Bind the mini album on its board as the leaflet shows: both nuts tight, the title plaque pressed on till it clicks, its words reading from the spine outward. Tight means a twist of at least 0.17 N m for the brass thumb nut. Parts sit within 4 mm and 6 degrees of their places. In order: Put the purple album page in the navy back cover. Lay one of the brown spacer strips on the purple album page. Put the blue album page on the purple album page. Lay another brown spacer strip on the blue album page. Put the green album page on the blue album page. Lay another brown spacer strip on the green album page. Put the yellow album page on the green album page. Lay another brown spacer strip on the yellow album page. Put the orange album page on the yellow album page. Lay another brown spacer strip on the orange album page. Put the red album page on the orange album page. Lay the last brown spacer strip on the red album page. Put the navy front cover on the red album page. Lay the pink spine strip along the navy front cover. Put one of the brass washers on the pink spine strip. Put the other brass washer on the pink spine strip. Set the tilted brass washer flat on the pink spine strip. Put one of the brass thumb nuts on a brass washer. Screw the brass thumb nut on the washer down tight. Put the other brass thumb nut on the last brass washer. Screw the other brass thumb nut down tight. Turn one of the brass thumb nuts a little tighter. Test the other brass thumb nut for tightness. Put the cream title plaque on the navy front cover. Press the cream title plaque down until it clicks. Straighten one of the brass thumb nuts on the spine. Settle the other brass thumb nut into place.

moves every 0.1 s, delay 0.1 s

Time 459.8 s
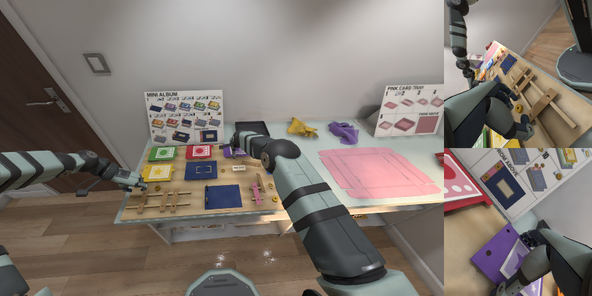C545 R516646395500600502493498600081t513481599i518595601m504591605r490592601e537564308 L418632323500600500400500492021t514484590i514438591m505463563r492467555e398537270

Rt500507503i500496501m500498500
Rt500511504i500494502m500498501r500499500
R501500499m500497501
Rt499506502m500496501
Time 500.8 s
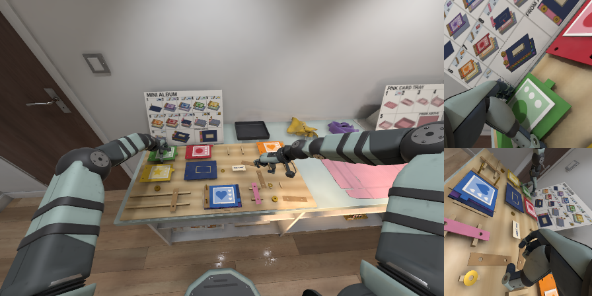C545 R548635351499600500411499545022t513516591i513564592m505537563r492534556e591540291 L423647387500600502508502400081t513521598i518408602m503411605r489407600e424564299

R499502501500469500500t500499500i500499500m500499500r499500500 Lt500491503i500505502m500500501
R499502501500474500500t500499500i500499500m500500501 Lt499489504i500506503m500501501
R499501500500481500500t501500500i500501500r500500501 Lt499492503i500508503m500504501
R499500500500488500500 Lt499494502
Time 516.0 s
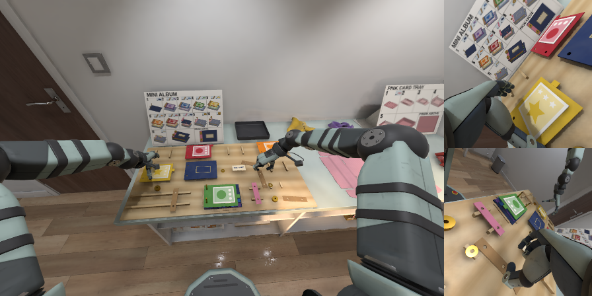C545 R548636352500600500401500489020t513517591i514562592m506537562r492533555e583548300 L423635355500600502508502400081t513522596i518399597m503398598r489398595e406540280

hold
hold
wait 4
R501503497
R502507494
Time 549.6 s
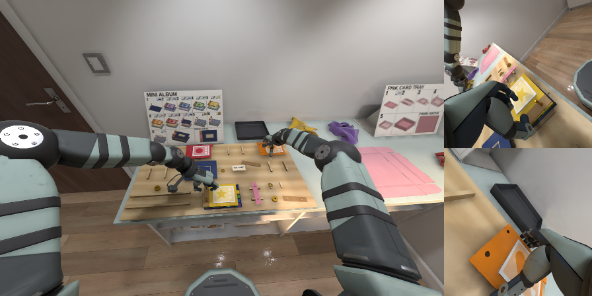C545 R565646398500600503492497600081t513478597i518597600m503588605r490590602e571566308 L486632323499600492400499494019t513483591i514439592m505464562r492466555e421539289

Rt500506503i500497501m500498501r500499500
Rt500508504i500496502m500497501
Rt500506503r500498501
Rt499505502i500497502m500494501r500496501
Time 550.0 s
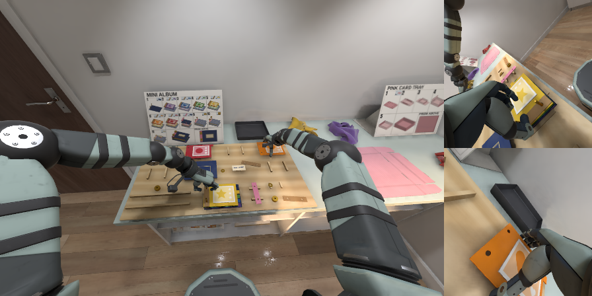C545 R565646398500600503492497600081t513480598i518595600m503588605r490590602e571566308 L486632323499600493400499494019t513483591i514439592m505464562r492466555e421539289

Ri500498501
hold
Rt498503501
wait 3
Lt500505505i499491503m500498506r500500502
Lt501519511i500474505m499485524r499497518
Lt500534508i502461501m498454534r497472539
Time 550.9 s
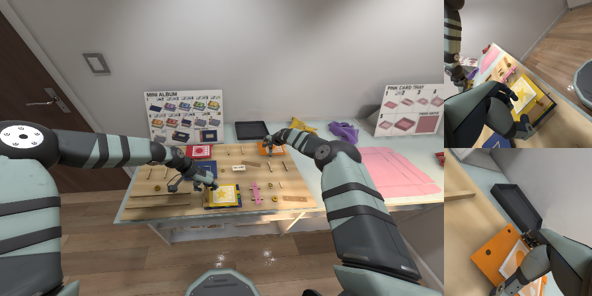C545 R565646398500600503492497600081t513481599i518593602m503587605r489589602e571566308 L486632323499600493400499494021t513484591i514437593m505463564r492466555e421539289

Lt499541495i504464495m498435523r496440537
Lt498531489i504478494m499439505r497428515
Li503488494r500447496
Lt500506494i501494497r502479493
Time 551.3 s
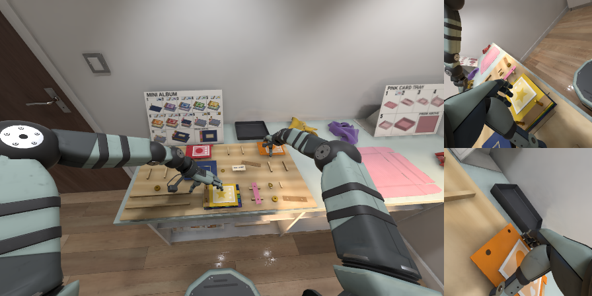C545 R565646398500600503492497600081t513481599i518593602m503587605r489589602e571566308 L486632323499600493400499494081t513520598i516398593m503414598r488430598e421539289

Lt500502497r501491494
Li500499500
Rt498503501m500494501r501496501 Lr500496497
R500498498 L498500502500498500500t500497503i500503503m501503503r500503504
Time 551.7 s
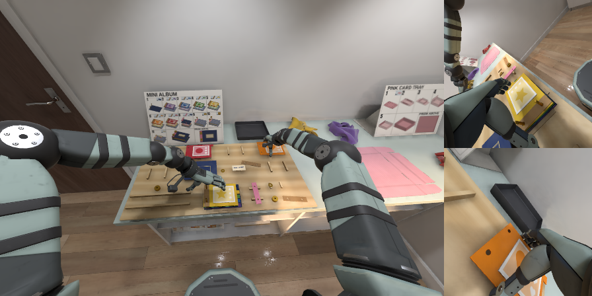C545 R565646398500600503492497600081t513481599i518593602m503587605r489589602e571566308 L486632323499600493400499494081t512531589i517390589m503390591r489391588e421539289

R500494498 L495499506500495500500t500496505i500505504m501505504r500504504
R500486499 L489499512501490500500i500505504m500505504r500504504
R499474499 L481499521501484500500t500497503i500506504m500505504r500505504
R495469494 L474499530501478501500i500505504m500504503
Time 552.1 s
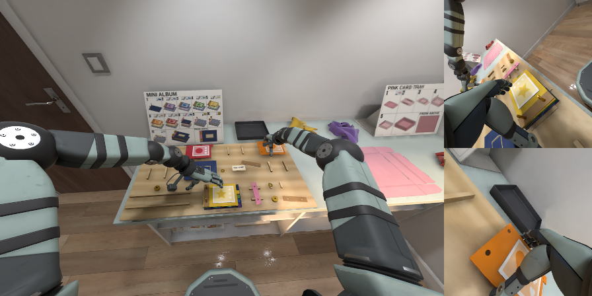C545 R565643398500600502492498600081t513481599i518593602m503587605r490589602e571563307 L484632326500600493401499486081t512527593i517394593m504394595r489393591e419539288

R487471486 L470499536502474501500t500498501
R478480477 L468498539502472501500t500498501
R470490468e502473491 L467498540502471501500r500501500e491509500
R465497463499500500500 L467499539502471501500t500497502i500503502m500502501
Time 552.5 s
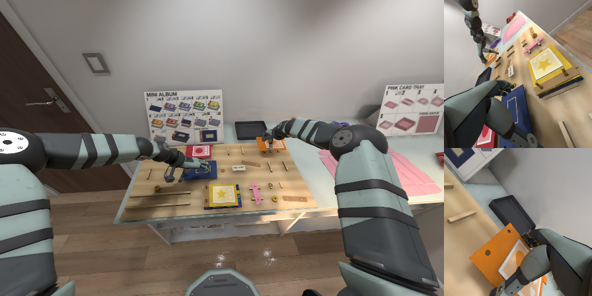C545 R560632392500600503492497600081t513481599i518593602m503587605r490589602e572550304 L471631342501600495414498450081t512525595i517399597m504398598r489397595e414541287

R463499462 L467499540502471501500t500499501i501500500m500500501
R463500462 L468498540502471501500m499500500
R464500461 L469498539502471501500m500499500
R464500461 L468498540503471501500
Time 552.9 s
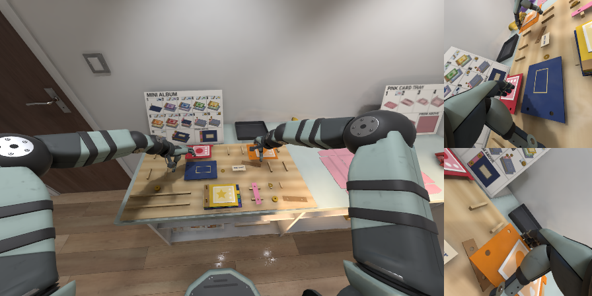C545 R544632376500600502492498600081t513481599i518593602m503587605r490589602e571540300 L457631360502600497444499417081t512523596i518399597m503398598r489398594e413545288

R464500462 L469499540503471501500
R463500462499500501500 L470498538502472501500
R464500462 L474498533502475501500
R465500462 L480498526502480502500
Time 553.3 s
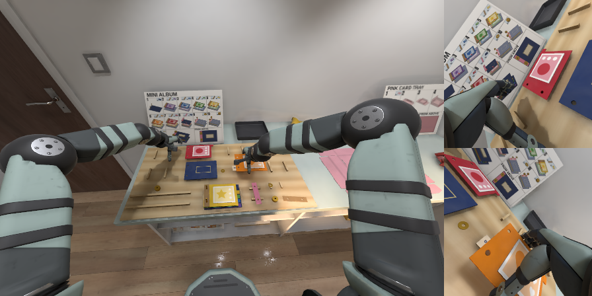C545 R528632359500600502492498600081t513481599i518593602m503587605r490589602e564534298 L443631379501600500485501401081t512523596i518399597m503398598r489398594e419550293

R464500462 L487498517501487501500
R464500462e470497498 L493499509501493501500
R464500461e468499497
R467500465 L500499499500500500500
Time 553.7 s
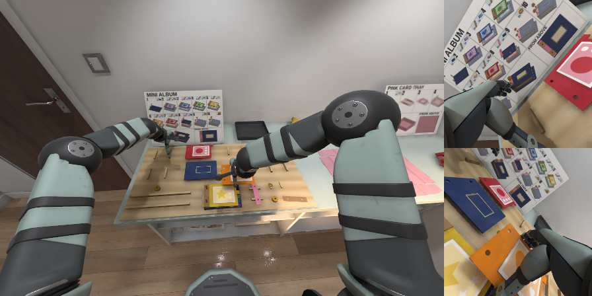C545 R512632343499600502492498600081t513481599i518593602m503587605r490589602e552530296 L436631388500600502507502400081t512523596i518399597m504398598r489398594e426554297

R473500470
R480500477t499503501m501495500r499496501
R486500485
R492500490
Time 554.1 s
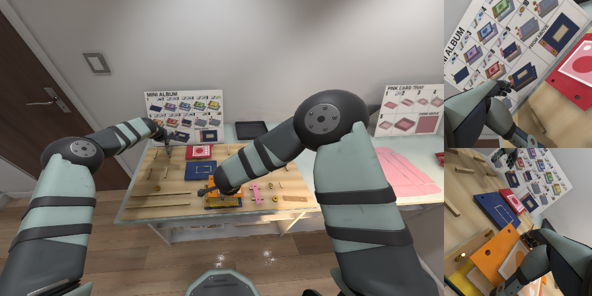C545 R500632330499600502492498600081t513481599i518593602m503586605r490589602e539529294 L436631388500600502508502400081t512523596i518399597m504398598r489398594e427555298

R495500493
R497500495
R498499496
hold
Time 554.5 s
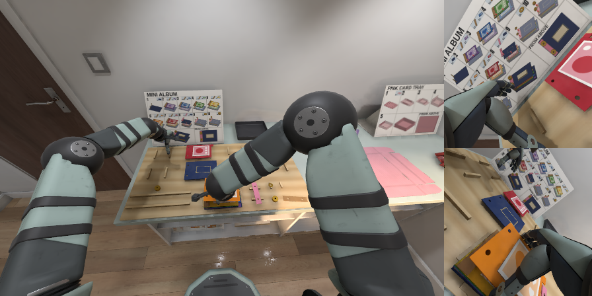C545 R497633327499600502492498600081t513481599i518592602m504586605r489588602e536529293 L436631388500600502507502400081t512523596i518399597m504398598r489398594e426555297

R500499498
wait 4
R501500499
R502500499
hold
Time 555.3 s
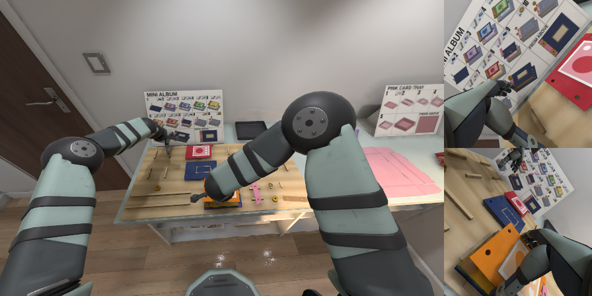C545 R496633326499600501492499600081t513481599i518592602m504586605r489588602e535529293 L436631388500600502507502400081t512523596i518399597m504398598r489398594e426555297

hold
hold
Rt498504501m500496501r501497501
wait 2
R500501500499499499500
